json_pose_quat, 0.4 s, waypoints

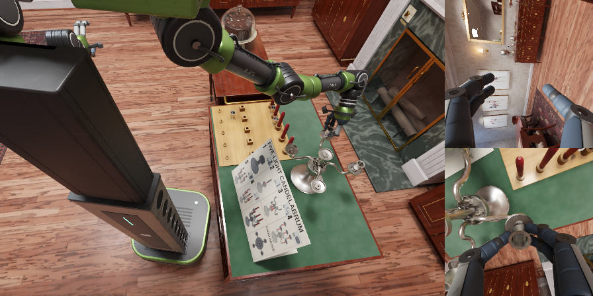R 307 -761 1019, -3 3 -100, 100 1 -3, 20, tips 0 -19 144, 12 18 146, -12 18 146. L 501 325 1233, 95 24 -18, -17 -4 -98, 80, tips 0 49 146, 12 -48 147, -12 -48 147. Base. Camera -347 -345 1817, 53 5 -85, 12 -99 2
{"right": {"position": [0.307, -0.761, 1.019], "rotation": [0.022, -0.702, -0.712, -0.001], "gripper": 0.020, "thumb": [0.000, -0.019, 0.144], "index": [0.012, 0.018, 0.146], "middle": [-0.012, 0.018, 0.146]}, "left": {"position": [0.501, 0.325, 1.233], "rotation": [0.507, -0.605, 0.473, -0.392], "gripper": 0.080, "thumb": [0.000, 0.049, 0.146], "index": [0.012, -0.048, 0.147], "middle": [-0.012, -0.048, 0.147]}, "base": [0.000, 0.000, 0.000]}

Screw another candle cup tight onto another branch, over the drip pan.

{"right": {"position": [0.308, -0.761, 1.019], "rotation": [0.023, -0.702, -0.712, 0.000], "gripper": 0.032, "thumb": [0.000, -0.027, 0.144], "index": [0.012, 0.026, 0.146], "middle": [-0.012, 0.025, 0.146]}, "left": {"rotation": [0.506, -0.605, 0.473, -0.393], "index": [0.012, -0.048, 0.146], "middle": [-0.012, -0.048, 0.146]}}
